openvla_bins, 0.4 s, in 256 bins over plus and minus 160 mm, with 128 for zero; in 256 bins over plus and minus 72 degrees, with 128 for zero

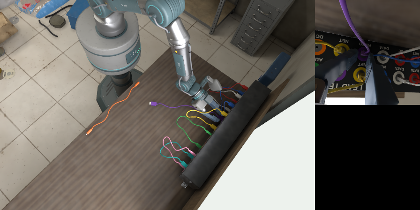R 316 48 1077, 74 64 21, 61 -77 19, 26. Base. Camera 1067, 1 -38 -92

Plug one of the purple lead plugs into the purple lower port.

100 98 127 128 128 128 74 128 128 128
